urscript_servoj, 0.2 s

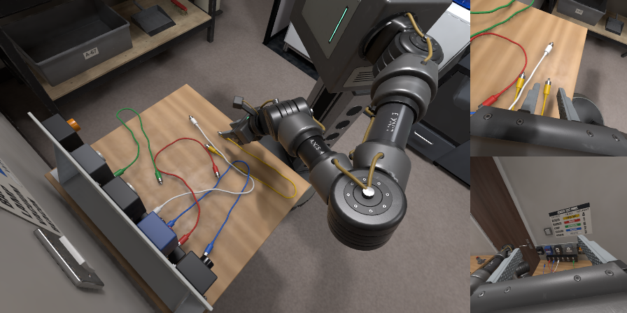R joints 115 40 -51 141 -61 -20 -23, 410 -43 545, 57 82 -7, 81 -58 -8, 110. L joints 89 53 -112 142 -40 -38 -69, 411 178 56, 40 -45 -80, -75 -67 0, 34. Torso joints 696. Base. Camera 592 605 699, -23 -45 -86, -96 23 14
servoj([2.0060, 0.6935, -0.8985, 2.4649, -1.0669, -0.3424, -0.4027]) # right
rq_move(0) # right
servoj([1.5470, 0.9168, -1.9488, 2.4779, -0.6953, -0.6579, -1.1971]) # left
rq_move(175) # left
set_torso([0.696])
set_base([0.000, 0.000, 0.0000])

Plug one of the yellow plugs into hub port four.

servoj([1.4540, 0.9090, -1.9353, 2.4248, -0.6357, -0.6859, -1.2941]) # left
rq_move(185) # left
set_base([0.000, 0.000, -0.0003])
